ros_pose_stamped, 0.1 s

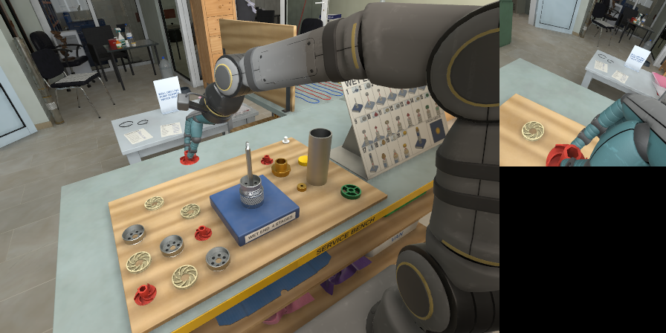R 511 184 992, 2 42 -91, 100 -8 -1, 4, tips 13 26 104, 14 49 106, 6 38 53. Base. Camera 7 295 1273, 74 -37 -56, -49 -87 -7
pose: {position: {x: 0.5110, y: 0.1838, z: 0.9919}, orientation: {x: -0.718, y: -0.663, z: -0.152, w: 0.149}}
gripper: {position: 0.0044}
thumb: {thumb_x: 0.0131, thumb_y: 0.0264, thumb_z: 0.1042}
index: {index_x: 0.0139, index_y: 0.0492, index_z: 0.1055}
middle: {middle_x: 0.0055, middle_y: 0.0377, middle_z: 0.0528}
base: {forward: 0.0000, left: 0.0000, turn_left: 0.000}

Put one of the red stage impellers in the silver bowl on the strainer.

pose: {position: {x: 0.4944, y: 0.1402, z: 1.0193}, orientation: {x: -0.638, y: -0.739, z: -0.139, w: 0.166}}
gripper: {position: 0.0000}
thumb: {thumb_x: 0.0137, thumb_y: 0.0351, thumb_z: 0.1019}
index: {index_x: 0.0152, index_y: 0.0391, index_z: 0.1022}
middle: {middle_x: 0.0055, middle_y: 0.0377, middle_z: 0.0527}
base: {forward: 0.0000, left: 0.0001, turn_left: 0.000}
